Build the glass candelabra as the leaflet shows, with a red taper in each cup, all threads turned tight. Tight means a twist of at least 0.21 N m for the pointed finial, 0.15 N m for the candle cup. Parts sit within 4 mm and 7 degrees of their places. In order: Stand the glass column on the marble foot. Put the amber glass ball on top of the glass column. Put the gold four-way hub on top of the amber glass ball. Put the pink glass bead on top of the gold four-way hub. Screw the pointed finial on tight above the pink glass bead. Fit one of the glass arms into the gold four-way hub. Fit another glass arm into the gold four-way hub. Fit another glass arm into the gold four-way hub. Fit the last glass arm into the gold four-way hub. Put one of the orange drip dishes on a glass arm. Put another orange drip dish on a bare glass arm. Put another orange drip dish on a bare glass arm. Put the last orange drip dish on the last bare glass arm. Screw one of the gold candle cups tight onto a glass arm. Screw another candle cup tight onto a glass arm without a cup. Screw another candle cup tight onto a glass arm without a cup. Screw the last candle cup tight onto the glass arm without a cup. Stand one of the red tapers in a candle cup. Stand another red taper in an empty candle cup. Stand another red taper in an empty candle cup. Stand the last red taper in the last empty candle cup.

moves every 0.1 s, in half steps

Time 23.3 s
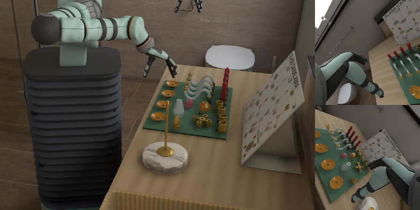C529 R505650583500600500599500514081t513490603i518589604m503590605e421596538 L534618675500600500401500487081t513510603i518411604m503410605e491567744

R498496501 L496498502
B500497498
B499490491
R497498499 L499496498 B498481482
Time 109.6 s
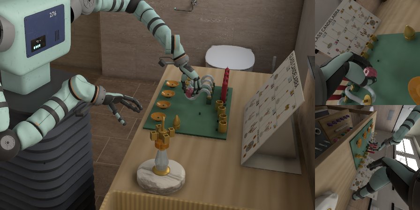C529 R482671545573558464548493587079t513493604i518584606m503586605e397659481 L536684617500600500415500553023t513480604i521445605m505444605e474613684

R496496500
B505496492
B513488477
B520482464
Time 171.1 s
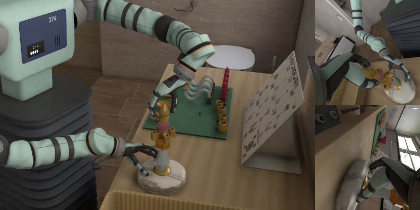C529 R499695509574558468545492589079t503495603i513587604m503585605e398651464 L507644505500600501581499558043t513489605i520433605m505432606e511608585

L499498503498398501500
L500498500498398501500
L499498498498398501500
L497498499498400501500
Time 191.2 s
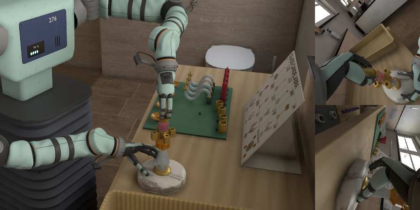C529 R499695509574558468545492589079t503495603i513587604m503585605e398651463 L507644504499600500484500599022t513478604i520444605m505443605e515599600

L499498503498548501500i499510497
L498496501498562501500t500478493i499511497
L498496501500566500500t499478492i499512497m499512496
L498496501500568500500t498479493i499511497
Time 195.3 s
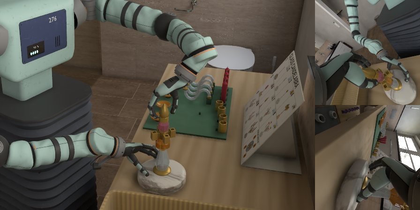C529 R499695509574558467545492589079t503495603i513587604m503585605e398651464 L507644505499600501590501544042t513488604i520433605m506433606e510605581

L501498502500440500500t500497500i500503500m500503500
L498498501500436500500t500495500i500505500m500505500
L498498501500438500500t500495500m500505500e513492552
L500498500498446501500t500496500i500505500m500506500
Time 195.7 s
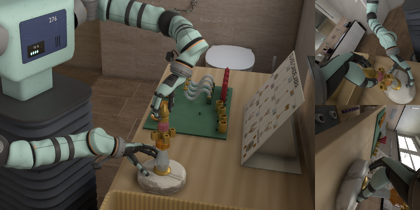C529 R499695509574558467545493589079t503494603i513587604m503585605e398651464 L507644505499600501561500580035t513485604i520437605m506437606e514605593

L500498500498460501500t500496500i500505500m500506500
L500498500500480500500t500496500i500505500m500506500
Lt500496500i500505500m500506500
Lt500496500i500505500m500501499
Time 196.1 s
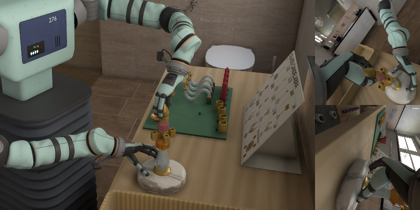C529 R499695509574558467545492589079t503495603i513587604m503585605e398651464 L507644505499600500545500589025t513481604i520443605m506443606e514604596

Lt500498500i500505500
L501498502500502500500t500494499i499503499m500505498
L501498502500504500500t501482495i498508497m499512496
L501498502500512500500t502478492i498510496m499514495
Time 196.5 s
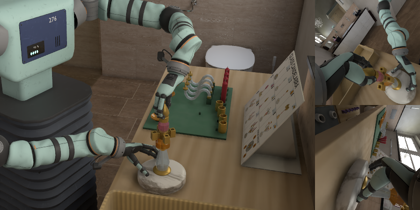C529 R499695509574558467545493589079t503495603i513587604m503585605e398651464 L507644505499600500546500589021t513478604i520445605m506443605e514604596

L501498502500522500500t502476491i498512496m499514495
L500496500500534500500t502475490i498513496m500515494
L500496500498542501500t501474489i498514495m500516493
L498496501498542501500t500474489i498515495
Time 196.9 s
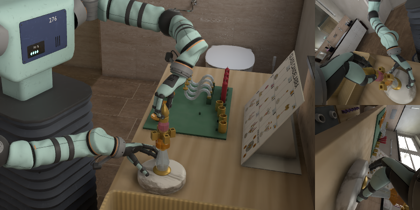C529 R499695509574558467545493589079t503494603i513587604m503585605e398651464 L507645505499600500566501575019t517476604i520445605m505445605e513606592

L499496503500540500500t498473488
L499494503502534499500t496474489
L498494501502528499500
L497494504500522500500
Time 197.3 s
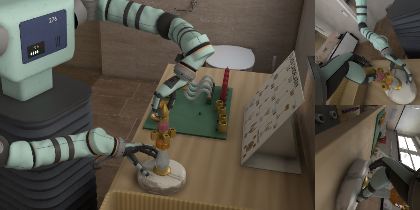C529 R499695509574558467545493589079t503495603i513587604m503585605e398651464 L507645504499600500583501556017t520475603i521446605m505445605e512606585

L497494504500516500500t492474489
L497494504502510499500
hold
Lt490474489
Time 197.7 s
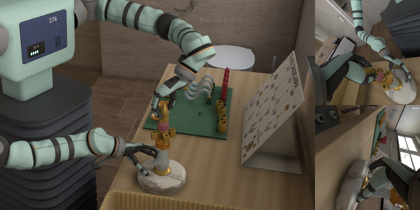C529 R499695509574558467545493589079t503495603i513587604m503585605e398651464 L507645504499600500586501550017t520475604i521446605m504446605e511606584

hold
hold
L499498503500500500500t489474489
hold
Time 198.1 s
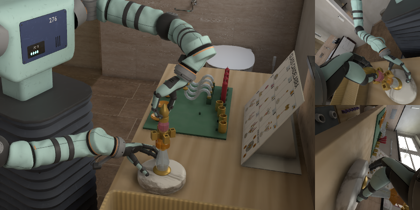C529 R499695509574558467545493589079t503495603i513587604m503585605e398651464 L507645504499600499586501551017t519475604i521446605m504446605e511606584

Lt488474488
hold
L500498500500500500500
Lt488474488m500515494
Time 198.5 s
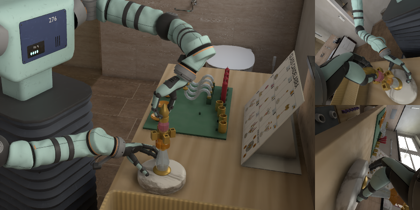C529 R499695509574558467545493589079t503495603i513587604m503585605e398651464 L507645504499600498586502552017t518476604i521446605m505445605e511606584

hold
hold
Lt488474488i498513495m501515493
hold
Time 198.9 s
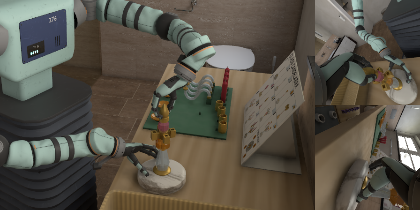C529 R499695509574558467545493589079t503494603i513587604m503585605e398651464 L507645505499600498585502552017t517476604i521446605m504445605e511606584

Lt495484494i498508497m501510496
Lt498497500i499501500m500502500
Lt500501500i500499500m499499500
Lt499501500i500499500m499498500
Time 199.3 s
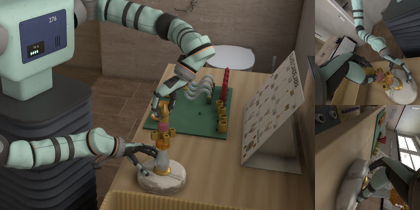C529 R499695509574558467545493589079t503494603i513587604m503585605e398651464 L507645505499600498586502551021t518477604i521444605m504444606e511606584

Lt499501500i500498500m499498500
Lt499502500i500498500m500497500
Lt498507500i500492500m500493500
Lt497511500i499490500m501491500
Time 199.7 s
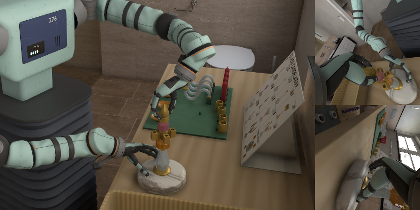C529 R499695509574558467545493589079t503494603i513587604m503585605e398651464 L507645504499600499586502551030t516482604i521439605m504439606e511606584

Lt497508500i499492500
Lm501497500
Lt498501500i500499500
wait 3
L500498500502502499500
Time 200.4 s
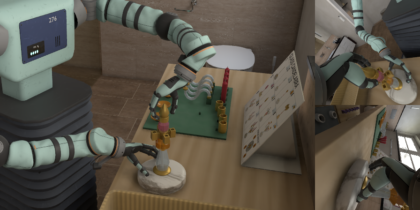C529 R499695509574558467545493589079t503494603i513587604m503585605e398651464 L507645504499600499586502551042t513488604i520434605m505434606e511606584

L500498500503504501500e491522487
Le486544485
Le484546486
Le481542485
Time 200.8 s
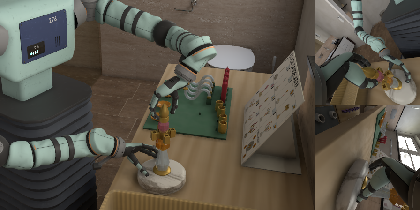C529 R499695509574558467545493589079t503494603i513587604m503585605e398651463 L507645504498600500587502550042t513488604i520434605m505434606e509613581

Le485532488
hold
hold
hold
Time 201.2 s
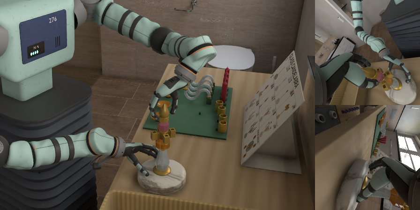C529 R499695509574558467545492589079t503495603i513587604m503585605e398651463 L507645504498600500587501550042t513488604i520434605m505434606e507617580

L499482503
L499462503
L498444501
L501432502500498500500t500497500i500503500m501503499
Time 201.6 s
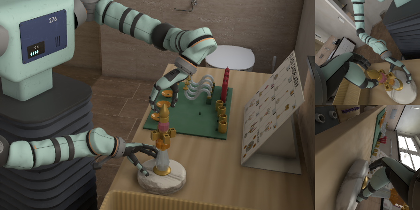C529 R499695509574558467545493589079t503494603i513587604m503585605e398651463 L507637505499600500587501550042t513488604i520434605m505434606e508613580

L510428511500492500500t500495500i500505500m501506499
L520432521500484500500t500495500i500505500
L535464534500474500500t500496500i500505500m500505500
L548500545500468500500t500496500
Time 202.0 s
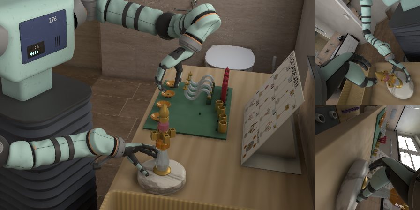C529 R499695509574558467545492589079t503495603i513587604m503585605e398651463 L512625509499600500580501560031t513483604i520439605m506440605e512606585

L552516550501464502500m500501500
L551520548501462502500t501487497i499507498m500506498
L551520546500464500500t500499500i500501500m500501500
L550520549500464500500t500493498i500504499m500504499
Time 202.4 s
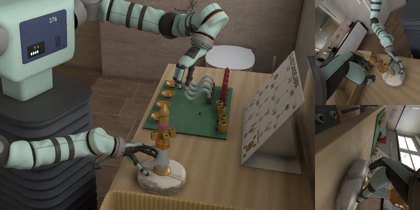C529 R499695509574558467545493589079t503494603i513587604m503585605e398651463 L523629520499600499560501580018t514475603i520444604m506444604e514610599

L550520549500464500500t499505501i500497501m500497501
L551520548500464500500e496520549
L549520547502462499500m500497501
L547518548502462499500
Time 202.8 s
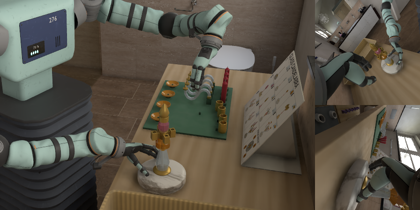C529 R499695509574558467545493589079t503494603i513587604m503585605e398651464 L534634530499600499535501594025t513479604i520442605m506442605e513614611

L543516550500464500500
L542516551500464500500
L541514553500464500500
L537514555500464500500
